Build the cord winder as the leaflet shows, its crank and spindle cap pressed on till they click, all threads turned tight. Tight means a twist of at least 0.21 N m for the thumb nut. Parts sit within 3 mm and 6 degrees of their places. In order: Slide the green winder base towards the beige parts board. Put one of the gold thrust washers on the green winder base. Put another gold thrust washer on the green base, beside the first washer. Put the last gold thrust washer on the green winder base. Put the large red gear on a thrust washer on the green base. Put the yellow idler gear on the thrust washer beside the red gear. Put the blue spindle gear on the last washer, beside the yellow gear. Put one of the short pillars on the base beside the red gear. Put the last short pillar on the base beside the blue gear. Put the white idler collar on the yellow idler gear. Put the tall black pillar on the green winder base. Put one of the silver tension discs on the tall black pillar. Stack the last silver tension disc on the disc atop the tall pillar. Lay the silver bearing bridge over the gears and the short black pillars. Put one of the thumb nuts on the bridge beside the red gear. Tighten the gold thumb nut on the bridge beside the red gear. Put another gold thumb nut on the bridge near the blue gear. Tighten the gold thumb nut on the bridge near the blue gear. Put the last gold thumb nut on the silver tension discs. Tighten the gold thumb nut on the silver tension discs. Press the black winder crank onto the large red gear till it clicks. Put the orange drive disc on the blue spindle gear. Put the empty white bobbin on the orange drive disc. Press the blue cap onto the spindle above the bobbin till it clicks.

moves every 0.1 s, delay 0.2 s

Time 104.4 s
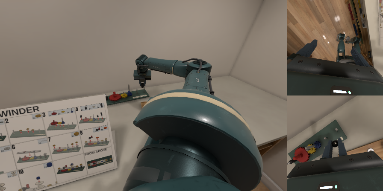C535 R497598432498591542600500506018e550543356 L407542193500600500542500591110e440499126 E434534

R489508507501494500500
R497508503
R500506501
R501504500
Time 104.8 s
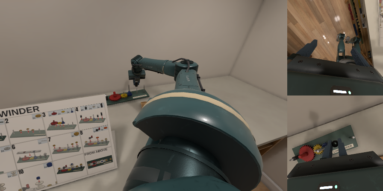C535 R490601437492590542598500518018e544544359 L407542193500600500542500591110e440499126 E434534

hold
hold
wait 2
R501503498
R503507496
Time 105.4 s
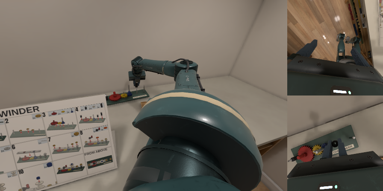C535 R491602437492590542598500518018e544544359 L407542193500600500542500591110e440499126 E434534

R503507497
R501504499
R499504500
R499504500
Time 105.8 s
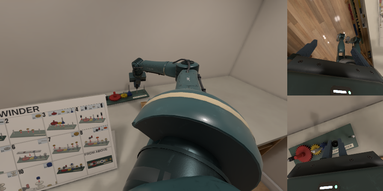C535 R492604436492590542598500518018e545544358 L407542193500600500542500591110e440499126 E434534

R500504500
R500505500
R500507500
R500509500
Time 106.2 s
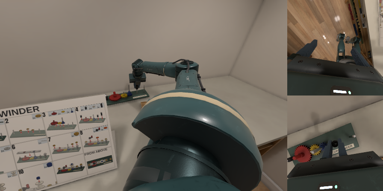C535 R491606436492590542598500518018e545545359 L407542193500600500542500591110e440499126 E434534

R500512500
R500515500499500500500
R501517500
R500518500
